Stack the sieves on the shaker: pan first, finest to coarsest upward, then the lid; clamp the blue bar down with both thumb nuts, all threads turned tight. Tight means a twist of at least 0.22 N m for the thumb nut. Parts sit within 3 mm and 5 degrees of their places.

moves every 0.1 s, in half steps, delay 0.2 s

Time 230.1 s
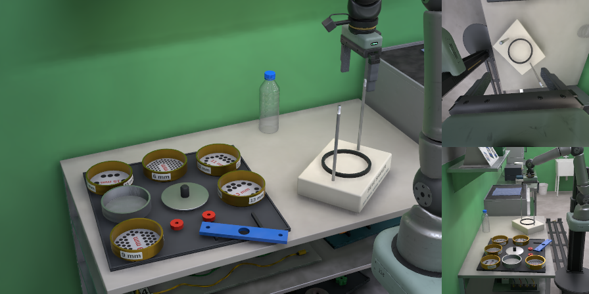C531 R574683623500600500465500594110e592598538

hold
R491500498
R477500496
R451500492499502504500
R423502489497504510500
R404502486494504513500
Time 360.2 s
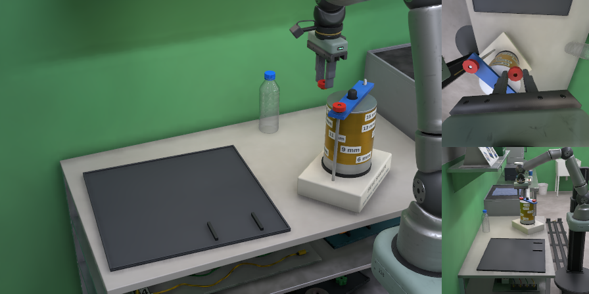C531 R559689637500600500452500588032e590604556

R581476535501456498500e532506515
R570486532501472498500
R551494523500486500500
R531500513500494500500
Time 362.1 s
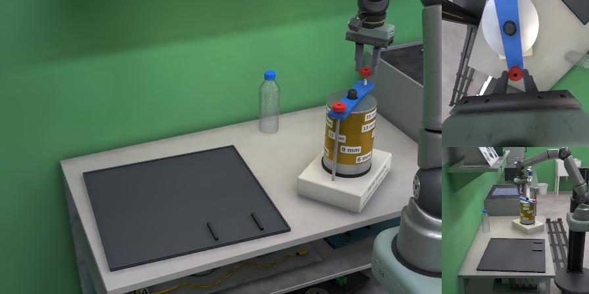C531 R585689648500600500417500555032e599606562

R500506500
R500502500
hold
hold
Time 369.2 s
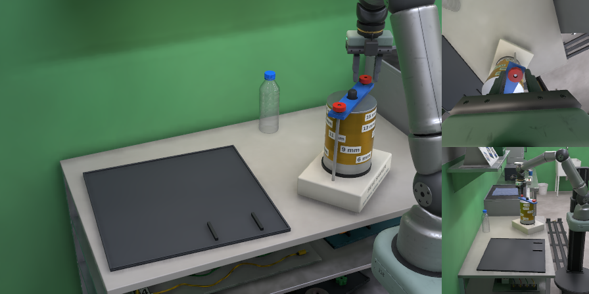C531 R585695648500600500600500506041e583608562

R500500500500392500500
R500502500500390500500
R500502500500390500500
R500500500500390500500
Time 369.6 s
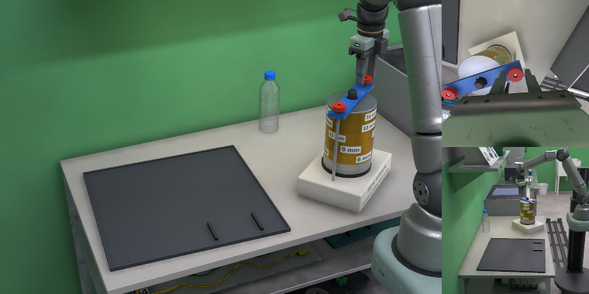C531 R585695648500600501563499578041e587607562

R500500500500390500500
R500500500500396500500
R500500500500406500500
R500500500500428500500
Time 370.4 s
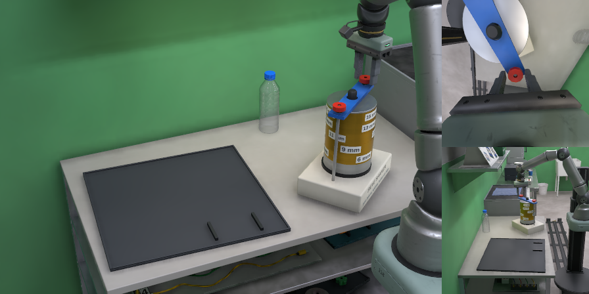C531 R586695648500600500437500578041e593607563

hold
hold
hold
R500500500500504500500
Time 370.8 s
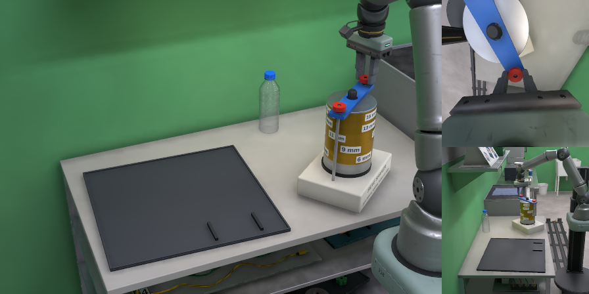C531 R585695648500600500437500578031e592607563

R500500500500532500500e503500500
R500500500500566500500
R500500500500590500500
R500500500500604500500
R500500500500608500500
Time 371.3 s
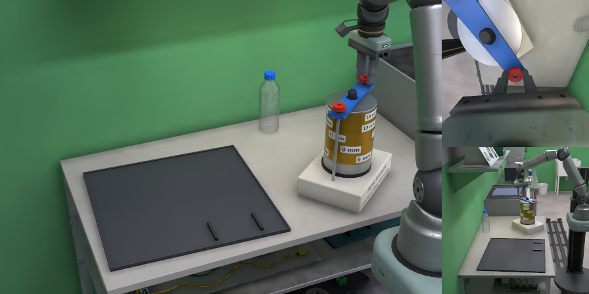C531 R585695648500600500459500591031e592607563

R500500500500610500500
R500500500500610500500
R500500500500610500500
R500500500500610500500
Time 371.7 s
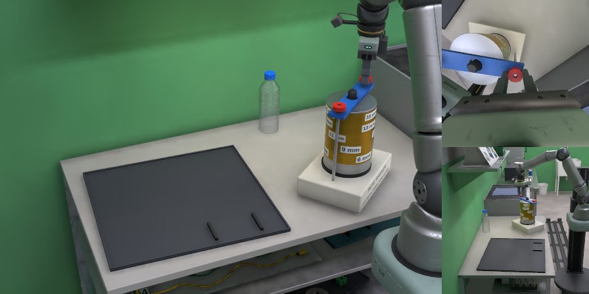C531 R585695648500600500537500593031e588607563

R500500500500610500500
R500502500500610500500
R500502500500610500500
R500502500500610500500
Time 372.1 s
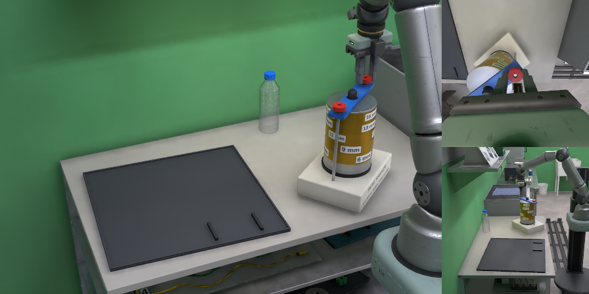C531 R585695648500600500594500535031e584608562

R500502500500610500500e483504501
R500502500500610500500
R500502500500610500500
R500502500500610500500
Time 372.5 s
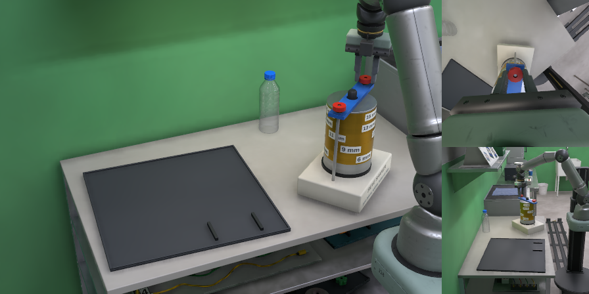C531 R585695648500600500589500454031e580608562

R500502500500610500500
R500502500500610500500
R500502500500610500500
R500502500500610500500
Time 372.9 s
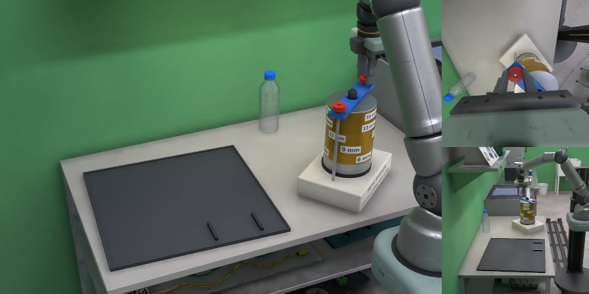C531 R585695648500600500525500403031e574610563

R500502500500610500500
R500502500500610500500
R500502500500612500500e472514505
R500502500500610500500
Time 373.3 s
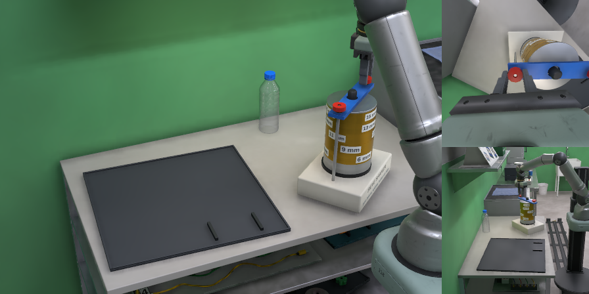C531 R585695648500600500445500416031e568612563

R500502500500608500500
R500502500500600500500
R500502500500586500500e464526508
R500502500500554500500
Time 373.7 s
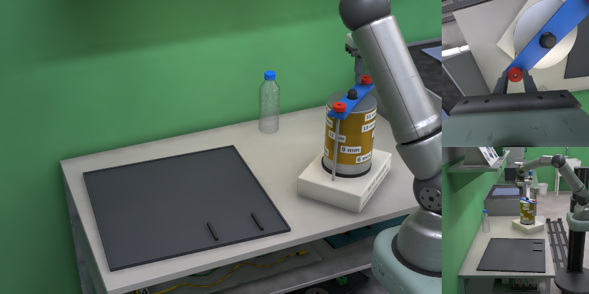C531 R585695649500600500401500485031e561616564

hold
hold
R500502500500500500510
hold
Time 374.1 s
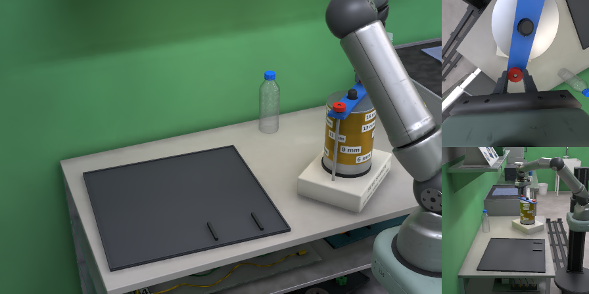C531 R585695649500600500404500526031e555620565

hold
hold
R500500500500496500500
R500500500500468500500
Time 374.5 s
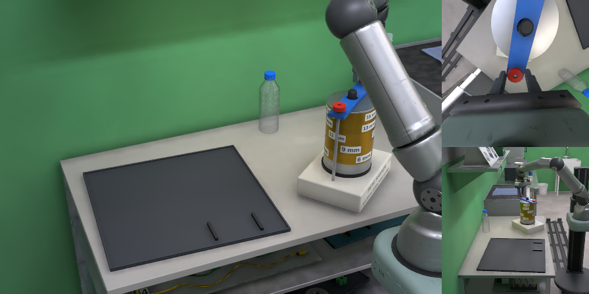C531 R585695648500600500404500526041e555620565

R500498500500434500500
R501498498500408500500
R500500500500396500500
R500500500500392500500
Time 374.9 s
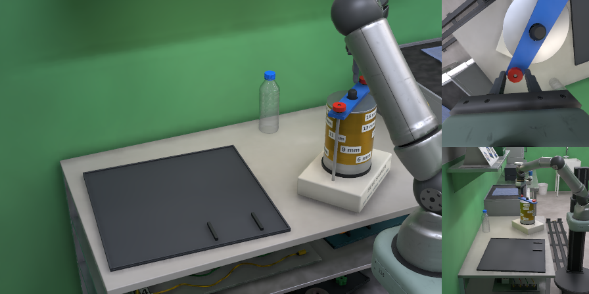C531 R585695648500600500400500493041e558618564

R500500500500390500500
R500500500500390500500
R500500500500390500500
R500500500500390500500
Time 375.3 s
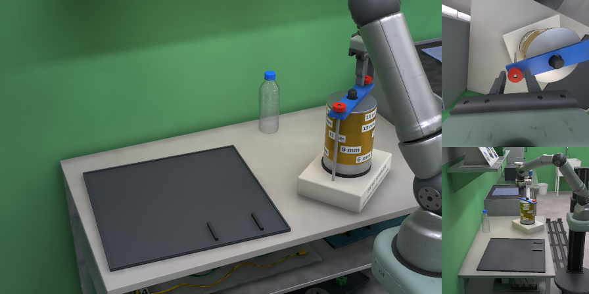C531 R585695648500600500438500422041e566613563

R501500498500390500500
R500500500500390500500
R500500500500392500500
R500500500500392500500
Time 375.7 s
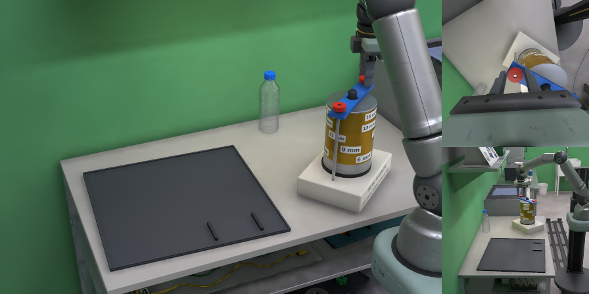C531 R585695648500600500517500401041e573611563

R500498500498390499500
R500500500498390499500
R500500500500390500500
R500500500499390502500
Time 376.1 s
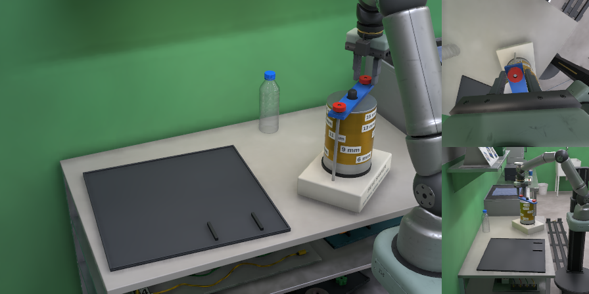C531 R585695648501600500584499446041e578609562

R500500500500390500500
R499500502500390500500
R500498500500390500500
R502500501500390500500
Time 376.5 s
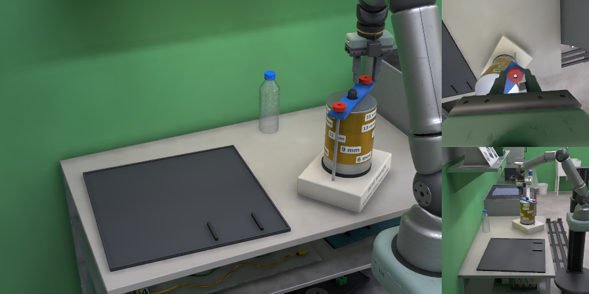C531 R585695648500600500596500526041e583608563

R500500500500390500500
R500500500500390500500
R500500500500390500500
R500500500500390500500
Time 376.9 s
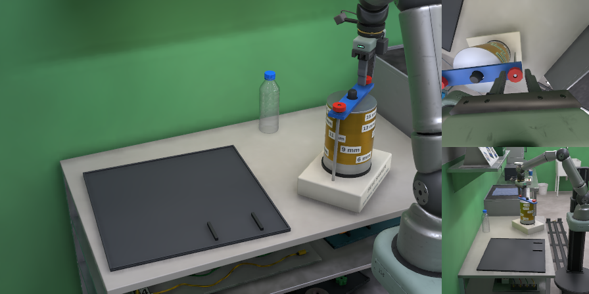C531 R585695649500600500545500589041e587607563

R498500499500392500500
R500500500500400500500
R500500500500414500500
R500500500500448500500
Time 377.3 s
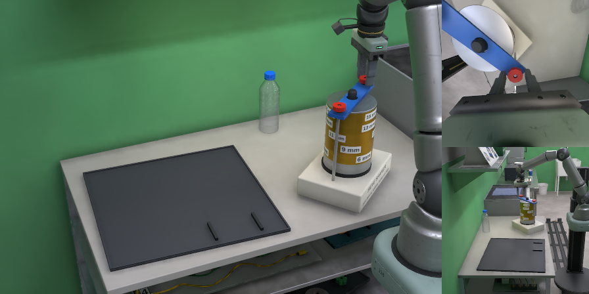C531 R585695648500600500465500594041e590607563

R500500500500482500500
hold
R500500500500500500500
hold
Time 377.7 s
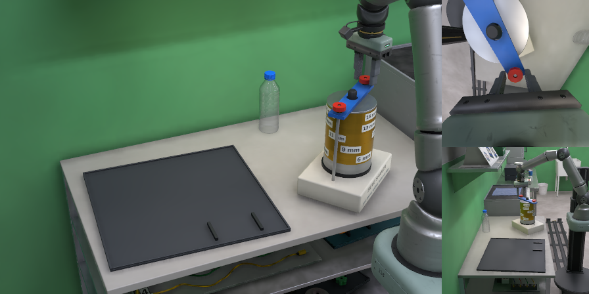C531 R585695649500600500437500578041e592607563

R500500500500500500487
hold
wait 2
R500500500500504500500
R500500500500532500500
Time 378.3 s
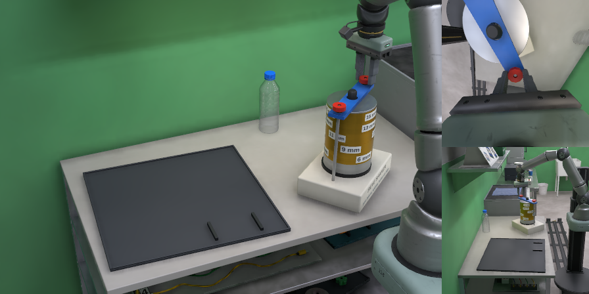C531 R585695648500600500437500578031e592607563

R500500500500566500500
R500500500500590500500
R500500500500604500500
R500502500500610500500e490500499
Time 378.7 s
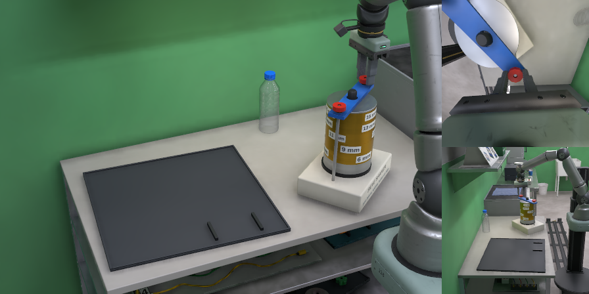C531 R585695648500600500467500594031e591607563

R500502500500610500500
R500502500500610500500
R500502500500610500500
R500502500500610500500
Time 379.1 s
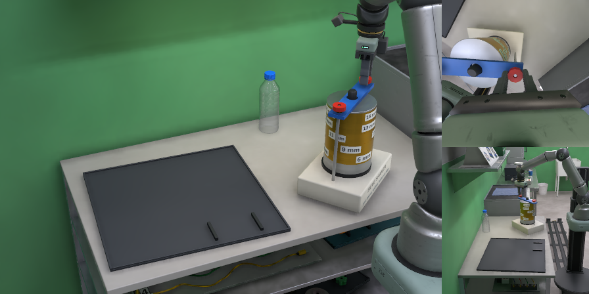C531 R585695648500600500547500588031e588607563

R500502500500610500500
R500502500500610500500
R500502500500610500500
R500502500500610500500
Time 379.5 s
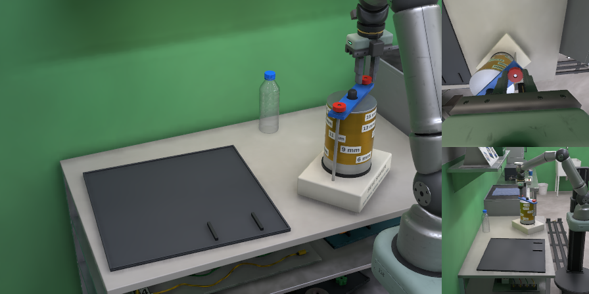C531 R585695648500600500597500525031e584608563

R500502500500610500500
R500502500500610500500
R500502500500610500500
R500502500500610500500
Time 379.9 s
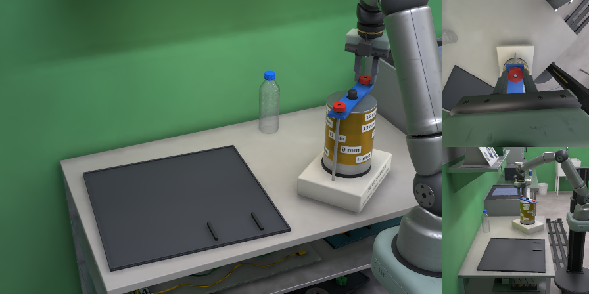C531 R585695648500600500583500445031e579609563

R500502500500610500500
R500502500500610500500e477508502
R500502500500610500500
R500502500500610500500
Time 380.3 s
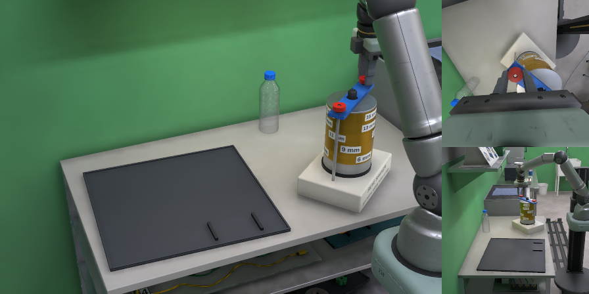C531 R585695648500600500515500401031e573610563

R500502500500610500500
R500502500500610500500
R500502500498610499500
R500502500498610499500
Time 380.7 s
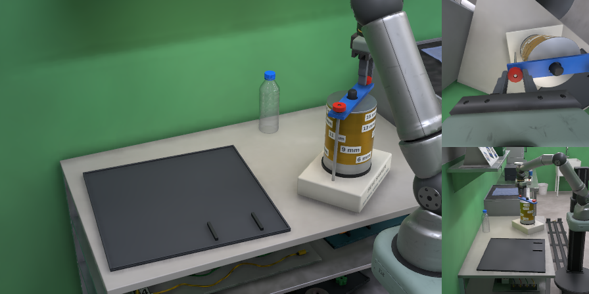C531 R585695648500600500436500423031e567613563

R500502500500608500500
R500502500500600500500
R500502500500586500500
R500502500500552500500e476520506
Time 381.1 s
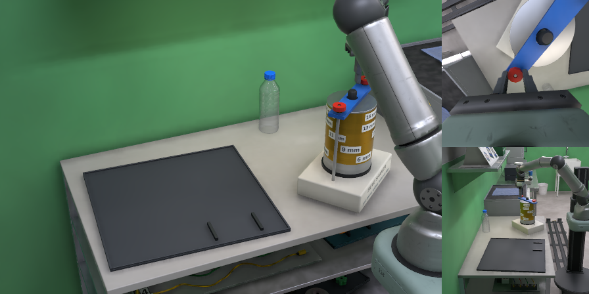C531 R585695648500600500400500494031e559617564

R500502500500520500500
hold
hold
R500502500500498500510
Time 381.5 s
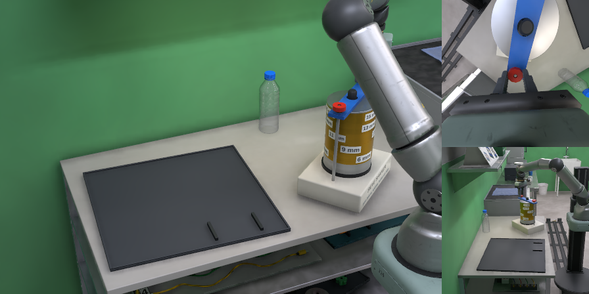C531 R585696648500600500404500527031e554621565

hold
hold
hold
R500500500500496500500
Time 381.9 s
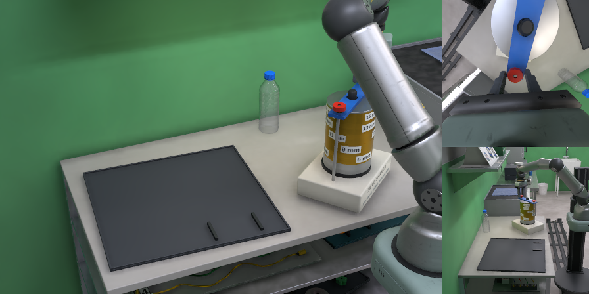C531 R585696649500600500403500526041e554621565

R500500500500468500500
R500500500500434500500
R500498500500410500500
R500500500500396500500
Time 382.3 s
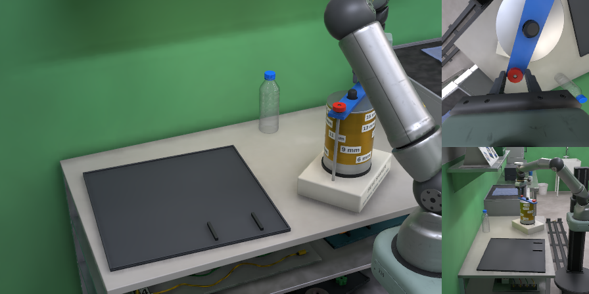C531 R585696648500600500400500509041e555620565

R500500500500392500500
R501500498500392500500
R500498500500390500500
R500500500500390500500
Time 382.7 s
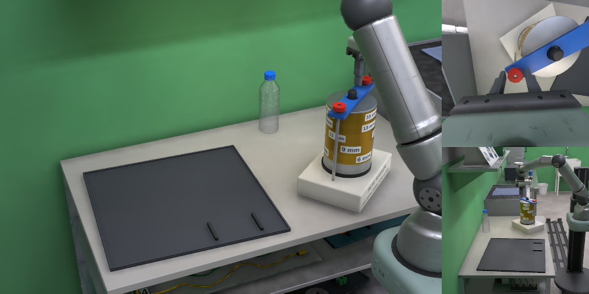C531 R585696648500600500423500436041e562615564

R500500500500390500500
R500500500499390502500
R500500500499390502500
R500500500500390500500
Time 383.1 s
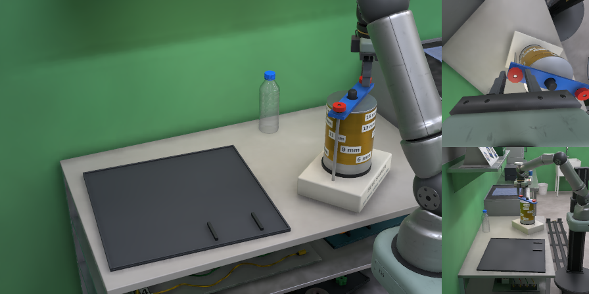C531 R585696648500600500496500400041e570612563

R500500500500390500500
R500500500500390500500
R500500500500390500500
R500500500500390500500
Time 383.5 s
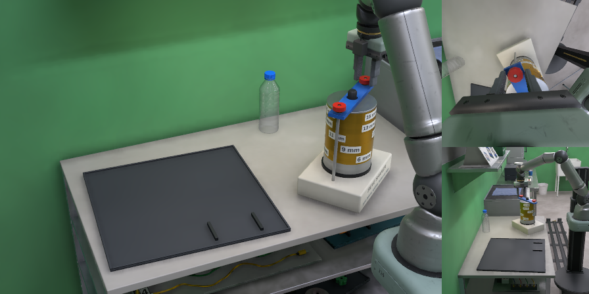C531 R585696648500600500571500430041e576610563

R502500501500390500500
R500498500500390500500
R500500500500392500500
R500500500500390500500
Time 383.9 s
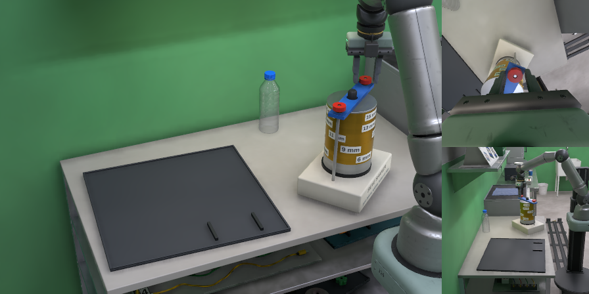C531 R586696648500600500600500506041e581608563

R500500500500390500500
R500500500500390500500
R500500500500390500500
R500500500500390500500
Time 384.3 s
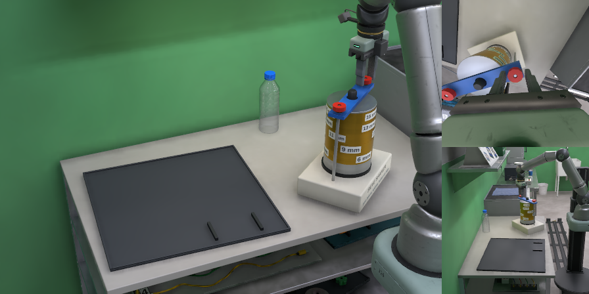C531 R585696648500600500563500578041e585608563

R500500500500392500500
R500500500500392500500
R500500500500400500500
R500500500500414500500
